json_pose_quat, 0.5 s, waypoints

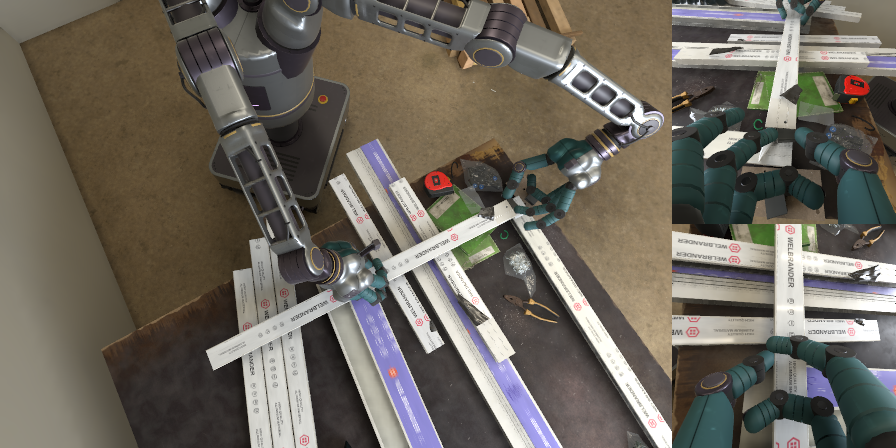R 643 556 77, -18 46 -87, 72 66 20, 52, tips 0 -31 234, 37 -13 213, 0 50 235, -37 -35 156. L 309 929 79, 57 -50 -65, -68 -74 -2, 28, tips 0 33 232, 37 -78 235, 0 -23 235, -37 35 156. Camera 809 497 1175, -25 -7 -97, -27 96 0
{"right": {"position": [0.643, 0.556, 0.077], "rotation": [0.180, -0.368, -0.893, -0.186], "gripper": 0.052, "thumb": [0.000, -0.031, 0.234], "index": [0.037, -0.013, 0.213], "middle": [0.000, 0.050, 0.235], "ring": [-0.037, -0.035, 0.156]}, "left": {"position": [0.309, 0.929, 0.079], "rotation": [0.144, 0.846, -0.333, 0.391], "gripper": 0.028, "thumb": [0.000, 0.033, 0.232], "index": [0.037, -0.078, 0.235], "middle": [0.000, -0.023, 0.235], "ring": [-0.037, 0.035, 0.156]}}

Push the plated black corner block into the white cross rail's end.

{"right": {"position": [0.646, 0.553, 0.065], "rotation": [0.174, -0.363, -0.896, -0.188], "gripper": 0.037, "thumb": [0.000, -0.027, 0.234], "middle": [0.000, 0.036, 0.232]}, "left": {"position": [0.310, 0.929, 0.079], "gripper": 0.048, "thumb": [0.000, 0.053, 0.231], "middle": [0.000, -0.025, 0.234]}}
